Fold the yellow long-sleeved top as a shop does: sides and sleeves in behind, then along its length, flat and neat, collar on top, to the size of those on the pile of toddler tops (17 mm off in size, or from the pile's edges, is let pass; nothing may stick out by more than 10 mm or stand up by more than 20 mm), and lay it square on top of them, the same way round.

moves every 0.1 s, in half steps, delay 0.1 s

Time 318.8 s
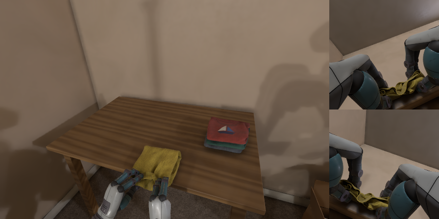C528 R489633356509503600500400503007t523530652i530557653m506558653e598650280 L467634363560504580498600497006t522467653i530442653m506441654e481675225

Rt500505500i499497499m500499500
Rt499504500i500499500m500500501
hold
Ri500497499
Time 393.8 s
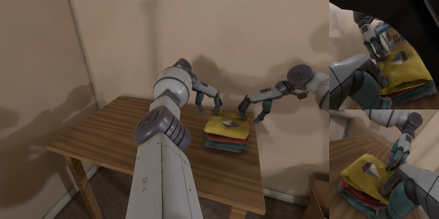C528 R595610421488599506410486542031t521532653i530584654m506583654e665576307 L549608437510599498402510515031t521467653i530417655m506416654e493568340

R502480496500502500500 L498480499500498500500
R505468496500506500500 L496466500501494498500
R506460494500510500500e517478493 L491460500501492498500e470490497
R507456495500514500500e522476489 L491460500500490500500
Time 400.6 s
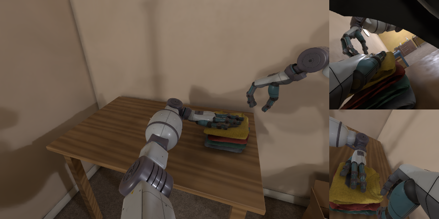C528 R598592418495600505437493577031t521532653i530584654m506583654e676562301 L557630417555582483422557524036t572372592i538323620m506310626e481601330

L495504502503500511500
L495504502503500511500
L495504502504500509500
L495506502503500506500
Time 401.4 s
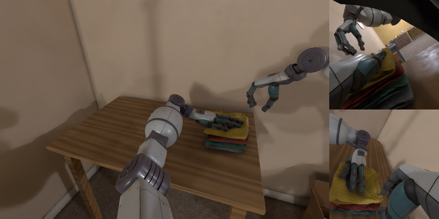C528 R598592418495600505437493577031t521532653i530584654m506583654e676562301 L555631418546588486416548525036t572372592i538322619m506310626e479600331

hold
L500504500i500501500
L500506500
hold
Li499500500
L500506500
hold
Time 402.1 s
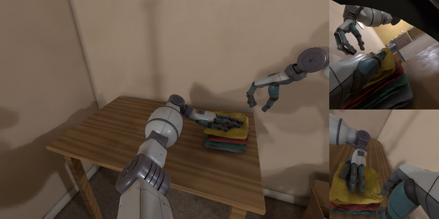C528 R598592418495600505437493577031t521532653i530584654m506583654e676562301 L555632418546588486416548525036t572372592i537323619m506310626e479600331

Lt499500500i500501501
hold
L500506500t499499500
Lt498499500i500501501
L500506500
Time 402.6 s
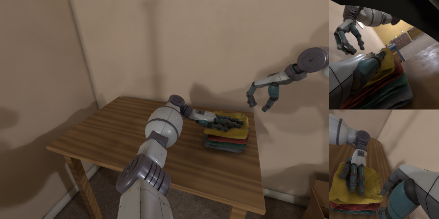C528 R598592418495600505437493577031t521532653i530584654m506583654e676562301 L555632418546588486416548525034t571371591i537323619m506310626e479600331

L499506502
Li500500501
L500506500t498500501
hold
Li500501502
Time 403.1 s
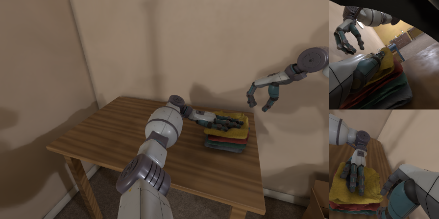C528 R598592418495600505437493577031t521532653i530584654m506583654e676562301 L555632418546588486416548525034t569370591i537322619m506310625e479600331

Lt498500502
Lt500501502i501502502
Lt499501501i501500499
Lt500501501i501500499
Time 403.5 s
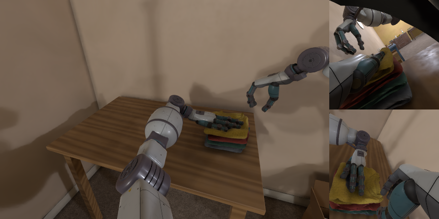C528 R598592418495600505437493577031t521532653i530584654m506583654e676562301 L555632418546588486416548525034t569371592i538323620m506310626e479600331

Lt499501501i500501500
Lt500501501
Li500501502
Lt498500501
Lt498499501
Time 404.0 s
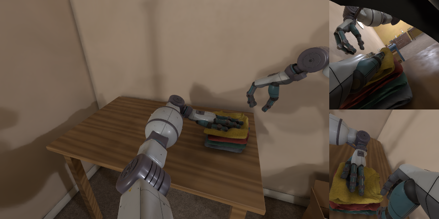C528 R598592418495600505437493577031t521532653i530584654m506583654e676562301 L555632418546588486416548525035t568371592i538322619m506310625e479600331

hold
L500500500500500500500t500500501
L502496501t499500500
L502490501t500501500
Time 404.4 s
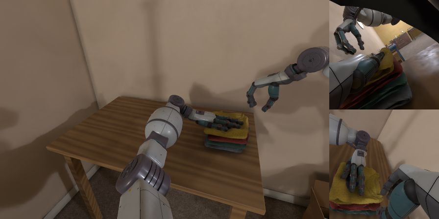C528 R598592418495600505437493577031t521532653i530584654m506583654e676562301 L555632417546588486416548525034t568371592i538323620m506310626e479600331

L502480501
L497468501t498499500
L495458502t499499500i500500499
L486452504t503500500
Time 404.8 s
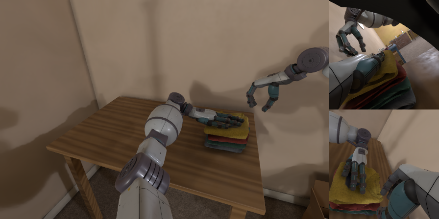C528 R598592418495600505437493577031t521532653i530584654m506583654e676562301 L555627418546588486416548525034t567371592i538323621m506310626e478598331

L471450507t505501500
L459460510t505501500
L455474512
L454484514t499500500
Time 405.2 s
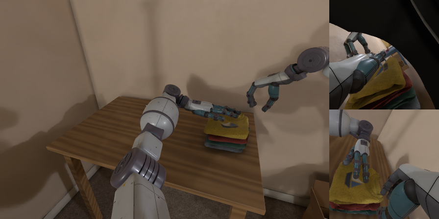C528 R598592418495600505437493577031t521532653i530584654m506583654e676562301 L548618419546588486416548525036t574372592i538323619m506310626e475593332

L452490513t495498500i500500501
L450492512500498500500t493497500e481480501
L448492513t499499500i499500500
L445492514502496501500
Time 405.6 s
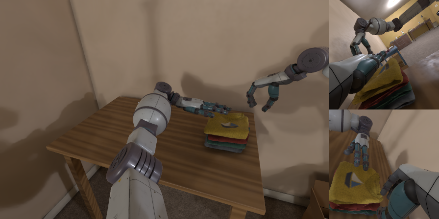C528 R599592418495600505437493577031t521532653i530584654m506583654e676562301 L538615422546588486416548525034t570371592i538323620m506310626e472589333

L444496515500494500500i500500499
L440496515t498499500
L437496516499496502500t500500499
L437496516501494503500t501500500
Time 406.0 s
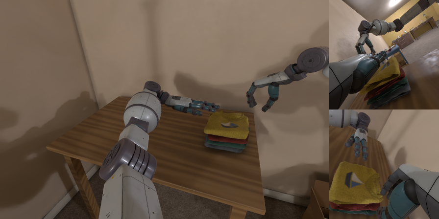C528 R598592418495600505437493577031t521532653i530584654m506583654e676562301 L525614425547587488415549522035t572372592i538323619m506310626e470585333

L438498514501494503500t497499500i500501501
L442498515501494503500t494498501
L453500511t497499500i500499500
L466502509500498500500t501500500
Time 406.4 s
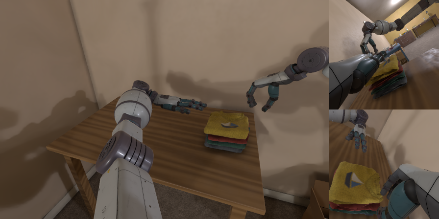C528 R598592418495600505437493577031t521532653i530584654m506583654e676562301 L512614429547588490414548518034t571371592i538324620m506310626e469579334

L478500507500498500500
L486500504501498503500
Lt501501500
Lt501500500
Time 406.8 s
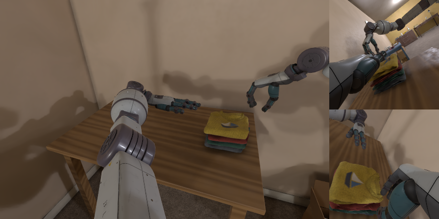C528 R598592418495600505437493577031t521532653i530584654m506583654e676562301 L507614430546588491414547518036t573372592i538322619m506310626e470576335

L500500500t499500500
hold
R500498500500502500500t500497500i500503500m500504500 L498500499500498500500
R499496497t500493500i500507500m500507500 L496496498500496500500
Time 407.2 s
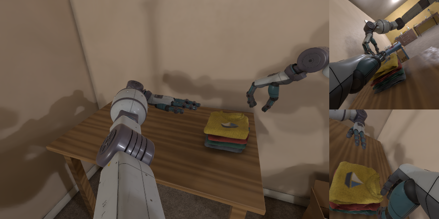C528 R599592418495600505437493578032t521532653i530584654m506584654e676562301 L507613430546588491413547517036t572372592i538322619m506310626e469577335

R498492495499504497500t500490500i500510500m500510500 L493492496499494502500
R498488490499508497500t500489500i500511500m500511500 L492486494501490503500e443530474
R496482486498510499500t500489500i500511500m500511500 L487480486501486503500
R494476481498512499500t500489500i500511500m500511500 L484476480500482504500
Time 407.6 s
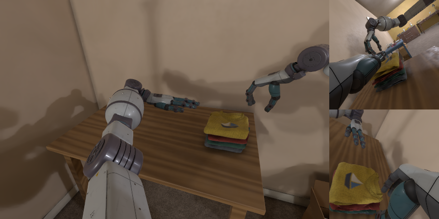C528 R598589416496600505441494581057t521520653i530597654m506597654e677560301 L506611428544590494411545511036t572372592i538322619m506310626e457584329

R494474477498514499500t500489500i500511500m500511500 L482472479502478505500
R494474472498516499500t500489500i500511500m500511500 L481468476502476505500
R495476470496516498500t500488500i500511500m500511500 L483466473499476506500
R492476468496516498500t500488500i500511500m500511500 L483466473499476506500
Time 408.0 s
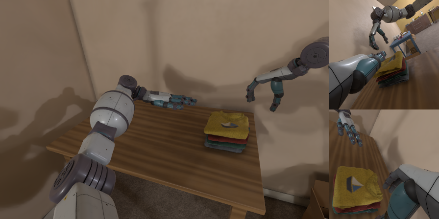C528 R597584410498600504451496587085t521506654i530611654m506611655e680557299 L502605424539592502408539495036t572372592i538322619m506310626e441590319

R490476468498514499500t500488500i500510500m500511500 L484468471499476506500
R491480466498514499500t500491500i500508500m500509500e513476489 L486468470500476509500
R489480465498516499500 L486466470500478509500e440488459
R488480462496516498500 L487466468498478508500e444482461
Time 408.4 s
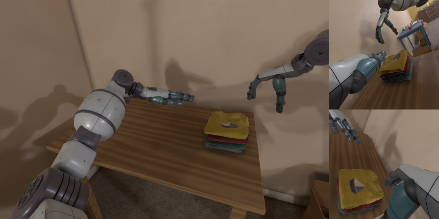C528 R595579403499600503462497592109t521493654i530623654m505622655e683552296 L498598418531595508408532479036t572372592i538322619m506310626e427589310

R486482458496514498500 L487468466496476507500
R487482457498514499500 L486470467497478510500
R487484457498514499500 L486470467497478510500
R487486457498514499500 L489468469495480509500
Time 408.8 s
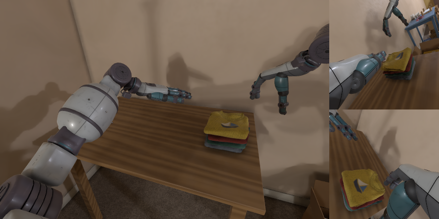C528 R592575393500600502472498596110t521493654i530623654m505623655e685549294 L495591411523597510411525462036t572372592i538322619m506310626e417585302

R488488459498514499500 L491472470495482509500
R488490467497510501500 L493478476496484507500
R491492475497506501500 L492484482497488505500
R493496483498504499500 L495490488498494504500
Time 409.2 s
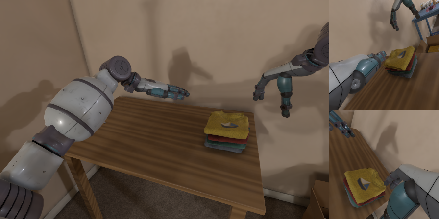C528 R590573386500600501480499598110t521493654i530623654m505623655e686547293 L493586405516598509415519450036t572372592i538322619m506310626e412581298

R496498491498504499500e501490498 L497494494499496502500
hold
hold
R500502500
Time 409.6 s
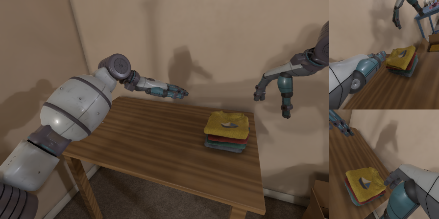C528 R589573384500600500482500598110t521493654i530623654m505623655e686546293 L492585404515598509416518449036t572372592i538322619m506310626e411580298

hold
Lt503501501i500502502
Lt521519512i498511512m500507507
Lt527553533i495521520m500522518
Lt505588552i493539528m500540524
Lt455608551i495531520m499541518
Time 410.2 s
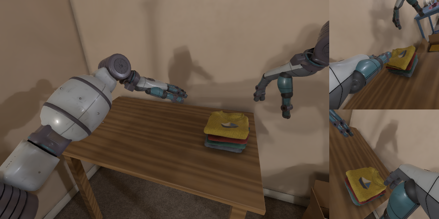C528 R589573384500600500482500598110t521493654i530623654m505623655e686546293 L492585404515598509416518449053t596404614i534338635m506325639e411580298

Lt427592529m499530511
Lt444553509i499512505m500520505
Lt469526496m500512502
Lt488510497
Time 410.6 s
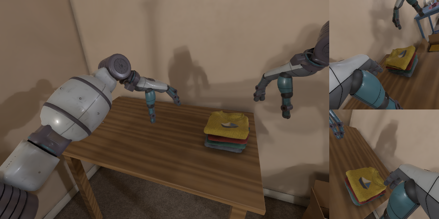C528 R589573384500600500482500598110t521493654i530623654m505623655e686546293 L492585404515598509416518449119t530506654i530367652m506365654e411580298

hold
hold
hold
hold
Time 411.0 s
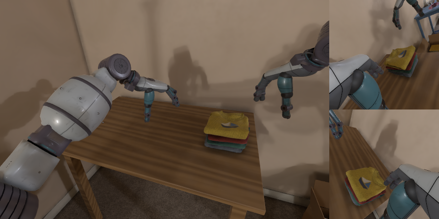C528 R589573384500600500482500598110t521493654i530623654m505623655e686546293 L492585404515598509416518449119t522514652i530370653m506370654e411580298

hold
hold
hold
hold
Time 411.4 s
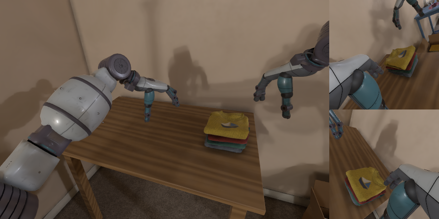C528 R589573384500600500482500598110t521493654i530623654m505623655e686546293 L492585404515598509416518449119t522514652i530370653m506370654e411580298

hold
hold
